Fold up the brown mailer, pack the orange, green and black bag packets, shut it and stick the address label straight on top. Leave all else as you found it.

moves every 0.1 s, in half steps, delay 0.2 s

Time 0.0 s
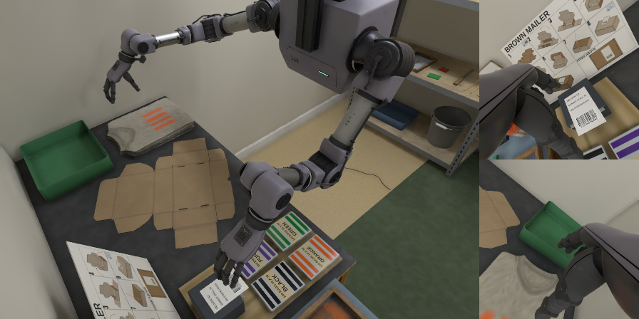C545 R367687539500600500422500438096t515488623i526605624m505606625r484606622l460602603e460644587 L485693353500600500578500562096t515512623i526395624m505394625r484394622l460398603e550685420

hold
R500494500 L500494500
R500480500e500480500 L500480500e500482500
R500464500e500464500 L500464500e500464500
R500454500e500456500 L499454498e500454500
R500460500e500460500 L500460500e500458500
R500470500e501468497 L500470500e503466501
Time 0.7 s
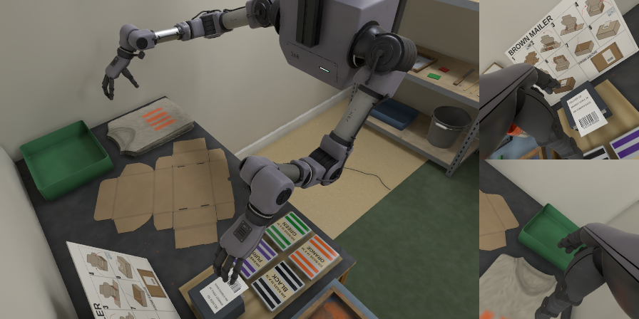C545 R366681539500600500422500438096t515488623i526605624m505606625r484606622l460602603e459640587 L485688353500600500578500562096t515512623i526395624m505394625r484394622l460398603e549681420

L500488500
hold
hold
hold
L500498500
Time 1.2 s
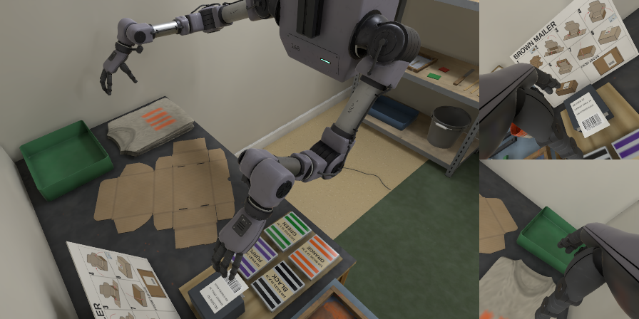C545 R367676539500600500422500438096t515488623i526605624m505606625r484606622l460602603e460634586 L485683353500600500578500562096t515512623i526395624m505394625r484394622l460398603e550674420

hold
Lm500508500r500502500
Lm500530494r502525500l502510504
Lm500553474r505555484l508539504
Li500501500m500551453r504558458l512561482
Lm500529458r502537446l510550455
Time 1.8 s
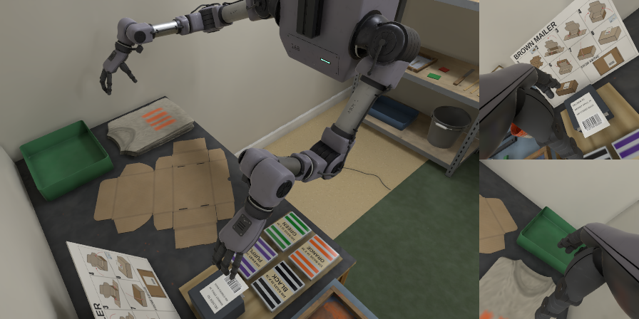C545 R366676539500600500422500438096t515488623i526605624m505606625r484606622l460602603e460634587 L485683353500600500578500562092t515512623i526395624m505415622r485410622l462405606e550674420

Lm500509476r500511465l504523458
Lm500501492r500502485l500502477
Lr500500496l500501494
Lm500500499l500500495
Rm500491500r500498500
